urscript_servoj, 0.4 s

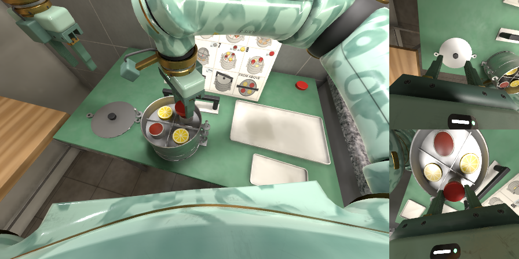R joints 103 12 -80 111 139 -123 24, 375 7 156, 0 0 -100, 88 48 0, 48. L joints 123 51 -102 95 143 -116 60, 519 288 196, 0 0 -100, -36 -93 0, 52. Torso joints 270. Base. Camera 158 -5 435, 46 -4 -89, -8 -100 0
servoj([1.7961, 0.2048, -1.3968, 1.9362, 2.4221, -2.1447, 0.4144]) # right
rq_move(144) # right
servoj([2.1398, 0.8815, -1.7812, 1.6536, 2.4939, -2.0160, 1.0552]) # left
rq_move(134) # left
set_torso([0.270])
set_base([0.000, 0.000, 0.0000])

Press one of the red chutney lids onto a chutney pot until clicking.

servoj([1.7415, 0.2206, -1.4157, 1.9536, 2.3552, -2.1316, 0.3987]) # right
rq_move(177) # right
servoj([2.1400, 0.8805, -1.7814, 1.6532, 2.4941, -2.0162, 1.0556]) # left
set_base([0.000, 0.000, 0.0004])
